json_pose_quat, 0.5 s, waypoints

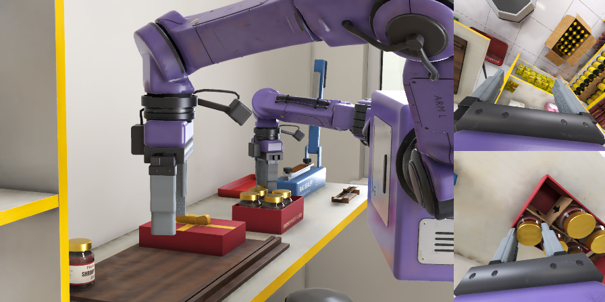R 317 -767 926, 0 1 -100, -45 89 1, 46. L 426 252 1076, 0 0 -100, 0 100 0, 94. Base. Camera 294 1179 1290, 6 -99 -14, -100 -7 1
{"right": {"position": [0.317, -0.767, 0.926], "rotation": [0.000, 0.231, -0.973, -0.004], "gripper": 0.046}, "left": {"position": [0.426, 0.252, 1.076], "rotation": [0.000, 0.000, 1.000, 0.000], "gripper": 0.094}, "base": [0.000, 0.000, 0.000]}

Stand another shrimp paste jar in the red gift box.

{"right": {"position": [0.317, -0.767, 0.927], "gripper": 0.068}, "base": [0.000, 0.000, 0.001]}
